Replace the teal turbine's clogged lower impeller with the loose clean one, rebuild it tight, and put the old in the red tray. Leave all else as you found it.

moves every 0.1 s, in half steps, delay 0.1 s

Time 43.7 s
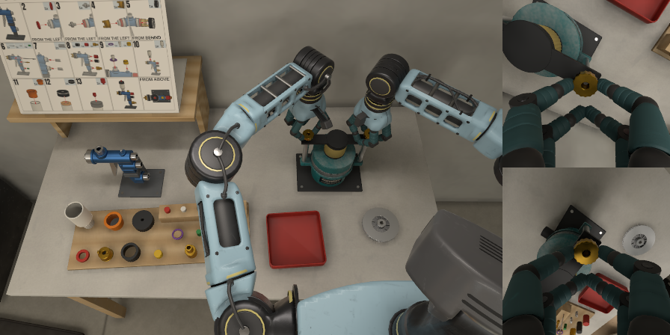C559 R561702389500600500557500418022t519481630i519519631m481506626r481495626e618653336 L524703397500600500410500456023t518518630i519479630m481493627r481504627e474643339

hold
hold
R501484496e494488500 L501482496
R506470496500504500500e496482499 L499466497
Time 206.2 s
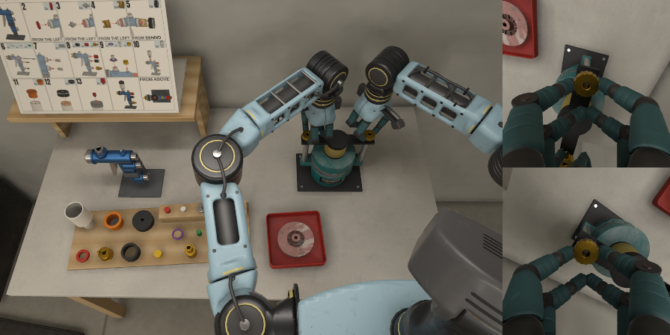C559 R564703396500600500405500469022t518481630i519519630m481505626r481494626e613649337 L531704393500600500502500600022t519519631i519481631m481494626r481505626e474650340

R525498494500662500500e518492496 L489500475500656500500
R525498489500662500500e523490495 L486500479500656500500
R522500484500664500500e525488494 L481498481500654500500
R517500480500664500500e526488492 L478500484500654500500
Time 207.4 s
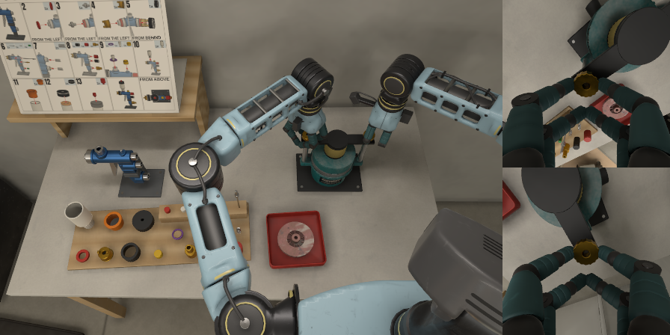C559 R569704388500600500564500577022t518481630i519519630m481505626r481494626e622643333 L523704390500600500561500421022t519519631i519481631m481494626r481505626e466653338

R477498488500662500500e482484498 L495500522500656500500
R475498492500662500500e475484500 L499500523500656500500
R476500496502648501500t500514495i500477490m500490495r500510495e474488502 L504500520500640500500t500486495i500523490m500510495r500490495
R490500499500566500500t500505499i500492498m500497499r500503499e487496500 L502500507502562501500t500495499i500508498m500504499r500497499
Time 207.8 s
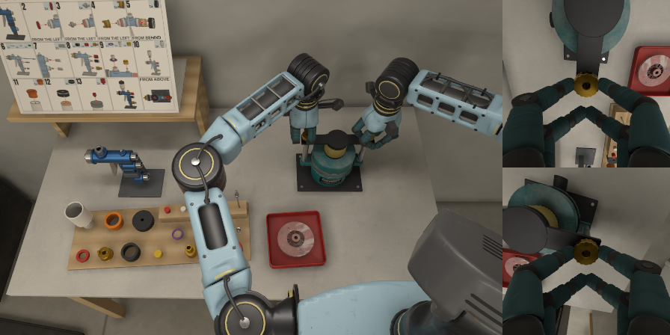C559 R565704387500600500600500502022t518481630i519519630m481505626r481494626e619640333 L522704394500600500483500401022t519519631i519481631m481494626r481505626e468654339

R505500497500472500500t500499500i500501500m500501500r500499500e501506503 L498500493502468501500t500501500i500499500m500499500r500501500
R517500499500394500500t500497500i500503500m500503500r500497500 L498500480501392503500t500503500i500497500m500497500r500503500
R523500501500354500500t500495500i500504500m500505500r500495500 L500500475499354502500t500505500i500495500m500495500r500505500
R525500506500340500500t500492500i500506499m500513502r500487502e516520503 L507500473500340500500t500507500i500493500m500487503r500513503
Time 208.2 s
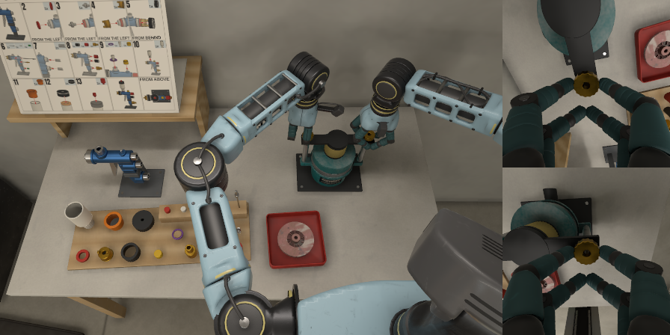C559 R565704387500600500600500500027t518479631i519522631m481507627r481493627e620640333 L522704394500600500484500401027t519521631i519479631m481493627r481507627e468654339

R523498512500334500500i500506500m500515503r500485503e509518503 L511498474500336500500i500495500m500486504r500515504
R520498515500334500500t500498500i500502500m500513503r500487503e503518505 L514498475500334500500t500501500i500498500m500487503r500513503
R515498520500334500500t500501500m500509502r500491502e496520505 L518498478500332500500m500491502r500509502
R510500522500334500500e489522507 L522498484500332500500i500501500
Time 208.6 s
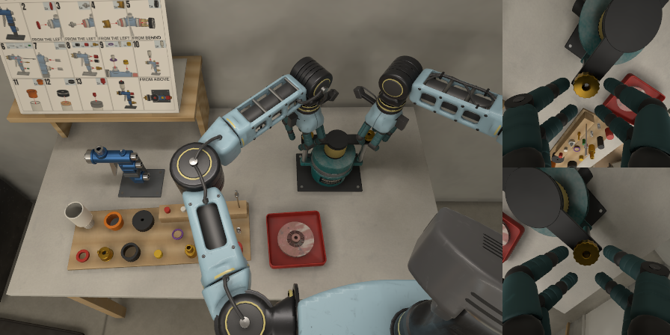C559 R569704389500600500557500582039t518472631i519528631m481522630r481478630e622644334 L523704390500600500572500430038t519527631i519473631m481478630r481522630e466653339

R503500522500332500500i500499500m500503501r500497501e482522509 L526498492500332500500r500503501
R499500523500332500500e476520509 L527498496500332500500
R493500521500332500500e472518510 L527498502500332500500m500499500
R487498519500332500500e467520510 L525500506500332500500
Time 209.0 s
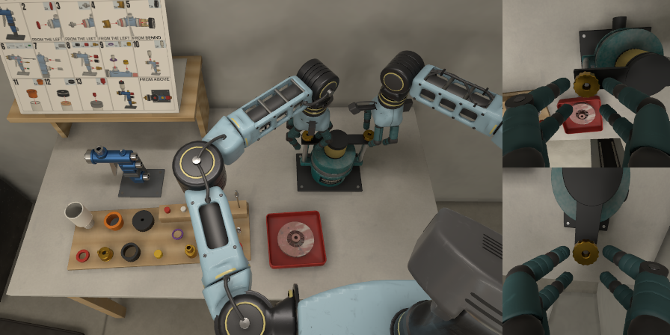C559 R570704392500600500483500599037t518474631i519527631m481525631r481475631e621646335 L526704389500600500600500501036t519526631i519474631m481475631r481525631e468652339

R482498515500332500500e466514508 L522500511502332501500
R477500511500332500500 L518500516502334501500
R477500507500334500500 L513498519502334501500
R474500502500334500500 L508498521500334500500
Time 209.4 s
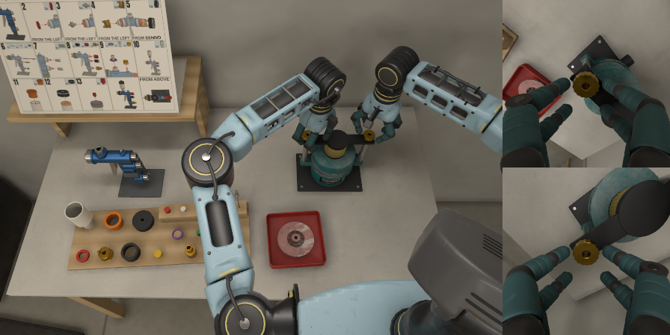C559 R567704395500600500408500539037t518474631i519526631m481526631r481474631e615649336 L530704391500600500554500584036t519526631i519474631m481474631r481526631e473651340

R474498496500334500500e473510504 L501498523500332500500
R476498490502332501500e484506503 L497498522500332500500
R478498484500332500500e489504501 L491498522500332500500
R482498479500332500500e498504499 L487498519502334501500
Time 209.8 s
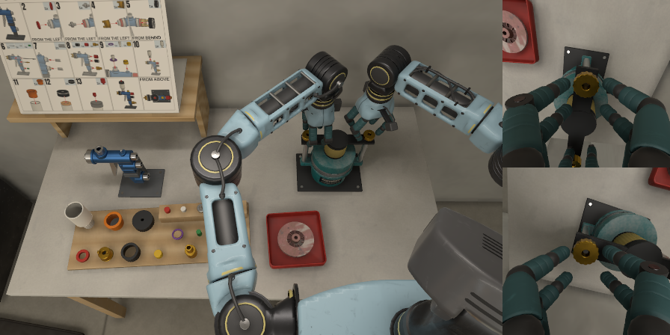C559 R563704396500600500407500464037t518474631i519526631m481526631r481474631e613650337 L531704394500600499479500598036t519526631i519474631m481474631r481526631e476651341

R485498476500334500500e502506501 L482498515502334501500
R490500473500334500500e508506501 L478500510502334501500
R497500472500334500500e515506501 L475500504500332500500
R503500472500332500500e521506499 L475498500500332500500
